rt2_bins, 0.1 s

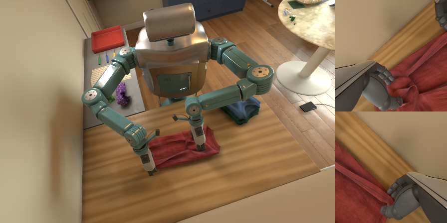R 634 -129 35, -21 -5 -98, 95 21 -22, 34, tips 15 23 124, 21 71 125, 4 72 125. L 538 92 45, -15 -6 -99, -93 -34 16, 44, tips 15 -17 124, 22 -77 125, 4 -76 125. Base. Camera 854 36 818, -55 -9 -83, 1 99 -12

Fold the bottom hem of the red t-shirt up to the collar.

0 124 127 128 128 129 128 166 128 128 128 128 128 128 128 128 128 123 126 128 128 128 128 138 128 128 128 128 128 128 128 128 128 128 128 128
